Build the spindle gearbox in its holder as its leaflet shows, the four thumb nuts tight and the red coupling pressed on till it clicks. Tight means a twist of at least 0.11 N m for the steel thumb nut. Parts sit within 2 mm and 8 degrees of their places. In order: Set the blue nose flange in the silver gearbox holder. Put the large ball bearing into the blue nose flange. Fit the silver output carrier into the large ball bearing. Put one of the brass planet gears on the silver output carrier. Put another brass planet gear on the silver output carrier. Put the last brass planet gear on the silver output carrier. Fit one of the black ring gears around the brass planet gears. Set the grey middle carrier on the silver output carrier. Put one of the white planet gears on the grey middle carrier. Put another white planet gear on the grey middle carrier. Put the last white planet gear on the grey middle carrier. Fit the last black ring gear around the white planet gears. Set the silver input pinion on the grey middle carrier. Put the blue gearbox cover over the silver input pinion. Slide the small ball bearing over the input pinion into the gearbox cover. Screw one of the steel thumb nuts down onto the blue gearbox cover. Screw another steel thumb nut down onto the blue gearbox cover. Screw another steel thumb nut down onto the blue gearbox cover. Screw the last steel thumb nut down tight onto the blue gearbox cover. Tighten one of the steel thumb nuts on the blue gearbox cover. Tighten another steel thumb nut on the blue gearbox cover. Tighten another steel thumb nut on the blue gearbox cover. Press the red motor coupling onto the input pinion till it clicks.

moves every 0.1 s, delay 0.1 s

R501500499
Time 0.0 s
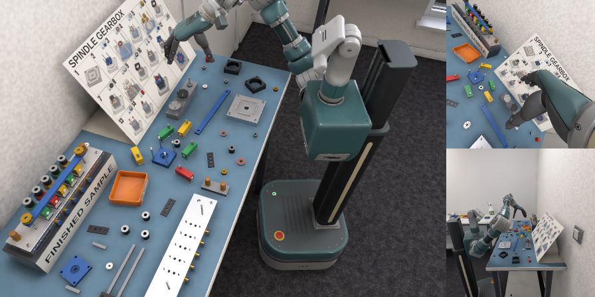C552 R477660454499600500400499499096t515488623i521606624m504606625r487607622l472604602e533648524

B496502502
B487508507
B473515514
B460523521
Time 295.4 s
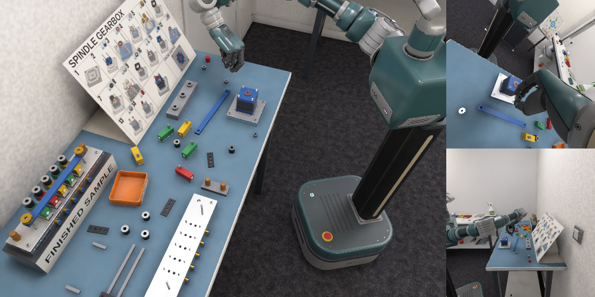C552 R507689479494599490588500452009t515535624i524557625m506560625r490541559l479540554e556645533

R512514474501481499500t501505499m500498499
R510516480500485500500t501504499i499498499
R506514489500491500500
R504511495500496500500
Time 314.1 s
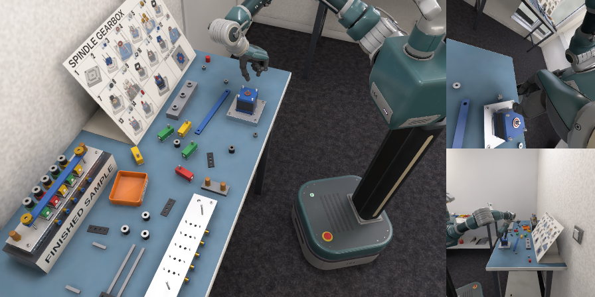C552 R526699482506599487588501547015t515526624i515568626m506543574r490540566l478539559e558632526

R508516507498544499500e514524538
R507519506498538499500e514531538
R506523504499529499500e512528530
R505525503500520500500e509524522
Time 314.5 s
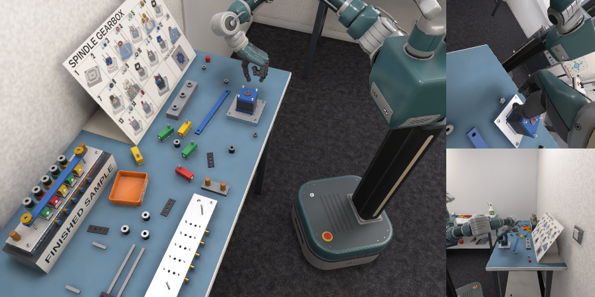C552 R528706485498599483600500491015t515526624i515568626m506543574r490540566l478539559e563640540

R503520501500511501500e504517512
R502514500e502515508
R501507499499501500500e500509503
hold
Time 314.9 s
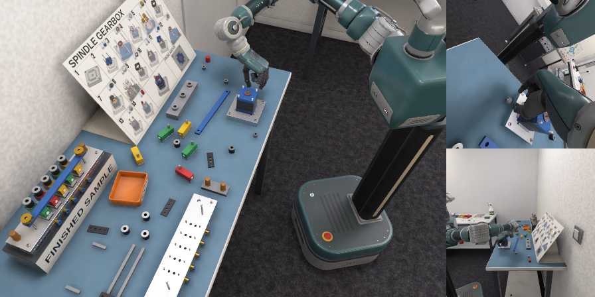C552 R528714486495599483597501477015t515526624i515568626m506543574r490540566l478539559e565648547

R501500499500500500500
hold
hold
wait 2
R501501500499497501500
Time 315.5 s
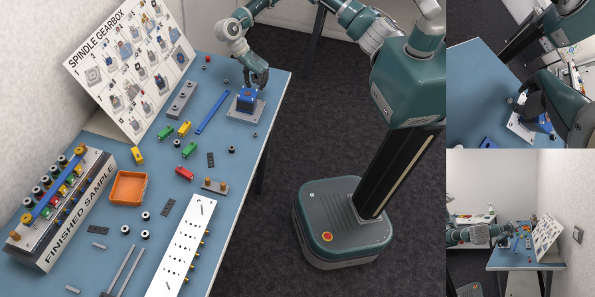C552 R528715486496598483597500477015t515526624i515568626m506543574r490540566l478539559e565648547

R501503501497494501500
R501506501496491501500
R500508501495489501500
R500510500495489501500
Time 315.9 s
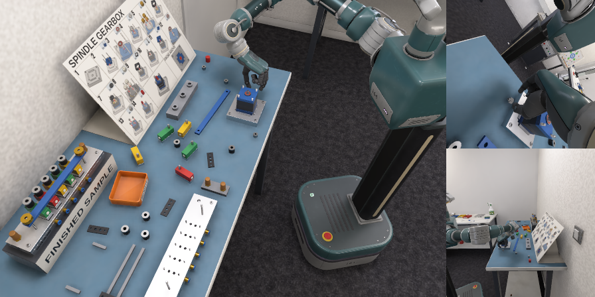C552 R528716486497598479599500485015t515526624i515568626m506543574r490540566l478539559e565649547

R500512499496492500500
R501513498498495500500
R501514496
R501512496
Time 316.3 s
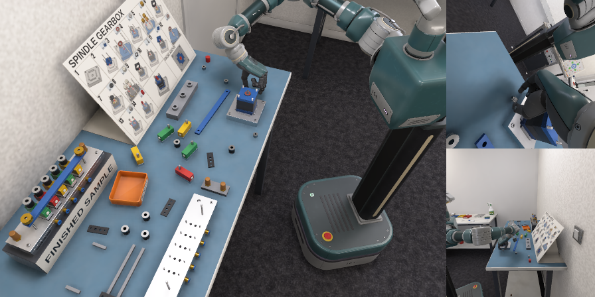C552 R528721486499597474600500496015t515526624i515568626m506543574r490540566l478539559e563652546

R501510496
R501506498
hold
hold
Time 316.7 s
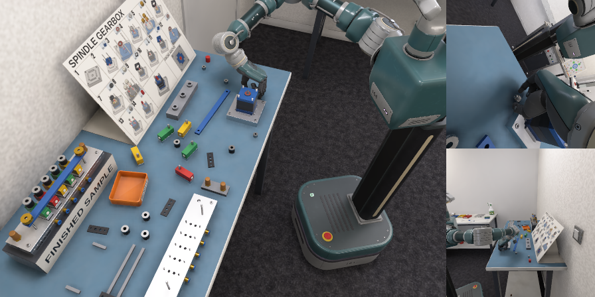C552 R528725485499597474600500496015t515526624i515568626m506543574r490540566l478539559e562654545

Rt500502501i500496500
Rt500504501i500494500
Rt500505500i500494500
Rt500506500i501494500
Rt500504499i501496499
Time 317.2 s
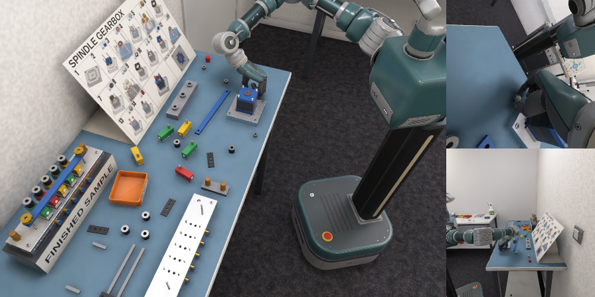C552 R528725485499597474600500496009t515530625i515563626m506543574r490540566l478539559e562654545

Rt500508498i501492498m500500498r500500497l501500498
Rt500501499i500498499m500500501r500499500l501500500
Rt500505499i500494499m500500499r500500499
Rt501509498i501491498m500500497r500500497l500500498
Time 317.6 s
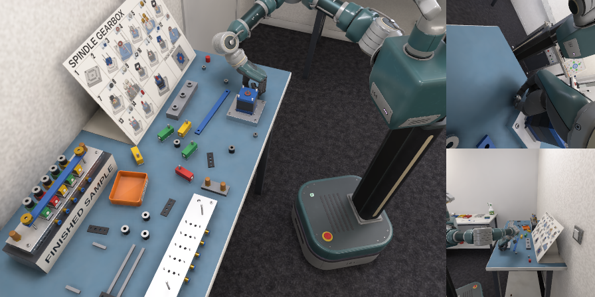C552 R528725485499597474600500496004t515533624i516560625m506544573r490540565l479539558e562654545

Rr500500497
Rm500500497r500500497
Rt501506498i501494498m500500497r500500497l501501498
Rt501505499i501496499m500500497l501501498
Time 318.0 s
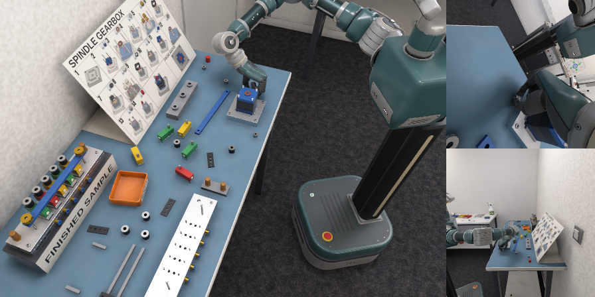C552 R528725485499597474600500496003t515534624i516558626m506544570r490540562l479539557e562654545

Rt500504499m500500497r500501498l500501498
R501500499t500503499i500497499m500500499r500501500
Ri500498499m500500501r500501501l500500501
Rm500500503r499500502
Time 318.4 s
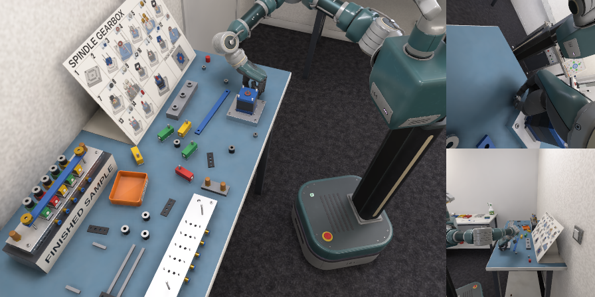C552 R528725485499597474600500496004t515533624i516559626m506544567r490541560l479540554e562654545

Rt500502500r499500502l500499502
R501500499t501505499i501495499
Rt501509498i501492498m500500499r500500499l500500499
R501498499t501508498m500500497r500501497l501501498
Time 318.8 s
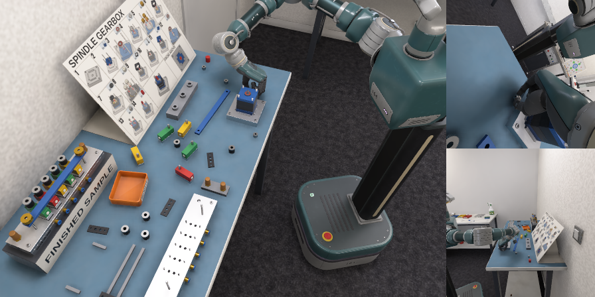C552 R528725485499597474600500496004t515533625i516559626m506544570r490541562l478540556e562654545

R501493499t501505498i501494498
R503490505500501500500t501504499i501496499
R505488514500502500500t500502499i500498499m500500501r500500501
R508491526500504500500i500501500l500499501
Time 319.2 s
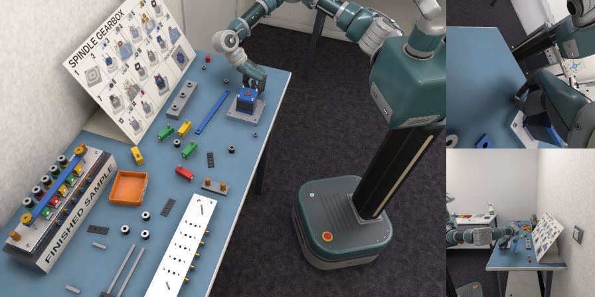C552 R528723485499597474600500496000t516536623i517555625m506544567r490542559l479541554e563653545

R510495535500505500500t499497501i499505501m500500504r500499503l500499503e525500524
R511499540500506500500i499504501
R511500539500506500500r500500502
R509504532501505500500m500500502r500500502l500500502
